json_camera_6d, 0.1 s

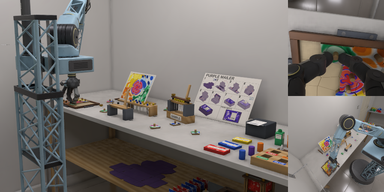R -518 35 2667, 0 98 20, -72 -14 68, 8, tips 0 -17 176, 30 106 170, 0 14 178, -30 109 170. Camera 583, 0 -98 -19
{"arm": {"position": [-0.518, 0.035, 2.667], "rotation": [-0.692, 0.145, -0.707, -0.722, -0.143, 0.677], "gripper": 0.008, "thumb": [0.000, -0.017, 0.176], "index": [0.030, 0.106, 0.170], "middle": [0.000, 0.014, 0.178], "ring": [-0.030, 0.109, 0.170]}}

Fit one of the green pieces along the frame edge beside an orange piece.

{"arm": {"position": [-0.519, 0.037, 2.667], "rotation": [-0.692, 0.146, -0.707, -0.722, -0.143, 0.677], "gripper": 0.000, "thumb": [0.000, -0.014, 0.175], "index": [0.030, 0.106, 0.170], "middle": [0.000, 0.009, 0.176], "ring": [-0.030, 0.114, 0.166]}}
